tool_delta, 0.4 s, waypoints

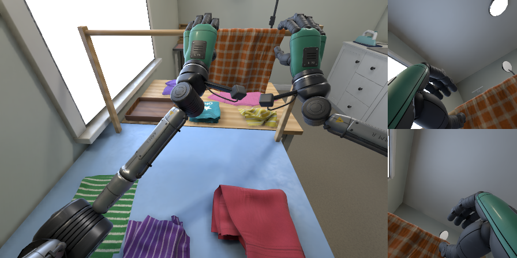R 227 87 502, -7 -2 100, 0 -100 -2, 38, tips 15 20 124, 21 73 125, 4 73 125, -12 73 121, -28 75 110. L 51 89 520, 24 11 96, -3 99 -10, 38, tips 15 -21 124, 21 -74 125, 4 -73 125, -12 -74 121, -28 -76 109. Base. Head 6 29. Camera 1286, -1 60 80, 100 1 0

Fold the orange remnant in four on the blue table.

R487500570481494500500t500500500l500500500 L490486568507509501501t500500500r500500500l500500500 B500500500 E500500
